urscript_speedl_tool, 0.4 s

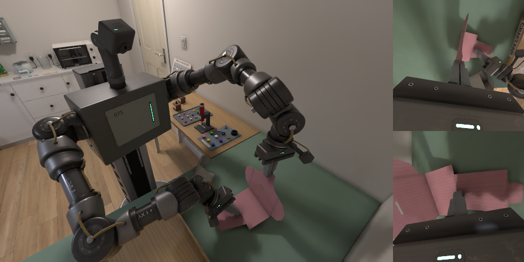R 136 645 355, 73 69 1, -67 71 -24, 0. L 228 465 386, -2 100 -5, -94 -3 -34, 1. Base. Camera 671, -1 60 80, 100 2 0

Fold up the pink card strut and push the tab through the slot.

speedl(in_tool([-0.005, 0.005, -0.004, -0.01, 0.00, 0.01]), a=5) # right
rq_move(255) # right
speedl(in_tool([-0.002, 0.107, -0.062, 0.12, 0.01, 0.01]), a=5) # left
rq_move(254) # left
set_base([0.000, 0.000, 0.000])
